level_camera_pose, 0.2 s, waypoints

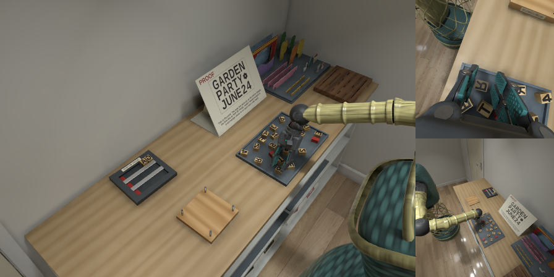R 312 1076 926, -27 90 -33, -78 0 63, 38. Base. Camera 1149, 0 71 71, 100 -1 0
R578769481473590467422500563038 B500500500

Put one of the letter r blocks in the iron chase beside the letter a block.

R578771482473590466422500563038
